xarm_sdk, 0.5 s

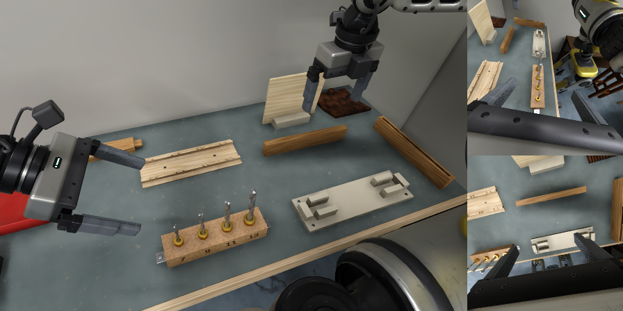R 403 -41 237, 0 0 -100, 0 -100 0, 110. L 300 378 231, -15 -80 -58, -98 18 0, 109. Base. Camera 31 323 577, 63 -24 -74, -34 -94 3
right.set_servo_cartesian([402.9, -40.5, 236.8, 179.9, 0.1, -0.1])
right.set_gripper_position(850)
left.set_servo_cartesian([300.4, 377.9, 231.1, 179.9, -54.8, -100.3])
left.set_gripper_position(846)
base.move(0.0, 0.0, 0.0)

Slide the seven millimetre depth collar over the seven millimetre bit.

finish()
